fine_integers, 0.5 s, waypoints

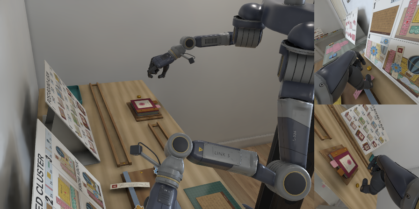R 436 -395 141, 33 -17 -93, 83 53 20, 20, tips 16 23 106, 17 72 107, 6 44 74, -10 40 66, -21 39 59. L 513 453 61, 39 18 -90, -4 -98 -22, 21, tips 16 -22 107, 17 -72 107, 6 -43 74, -10 -40 66, -22 -39 60. Base. Camera 521 903 639, -7 -89 -44, -100 6 4
43643,-39515,14141,13672,23966,224,1988,1629,2282,10636,1666,7185,10739,632,4355,7426,-989,3981,6610,-2124,3920,5912,51264,45290,6132,-28766,1189,-5756,2070,1632,-2171,10685,1692,-7168,10726,632,-4315,7442,-1005,-3998,6614,-2159,-3924,5969,0,0,0

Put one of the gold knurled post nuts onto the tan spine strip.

43648,-39526,14122,13675,23967,225,1937,1624,2278,10635,1631,7185,10730,633,4354,7382,-993,3983,6567,-2119,3864,5954,51469,49730,4210,-28321,-1237,-5764,2077,1624,-2154,10683,1665,-7197,10771,623,-4337,7461,-1073,-4003,6588,-2135,-3925,5974,9,-15,0
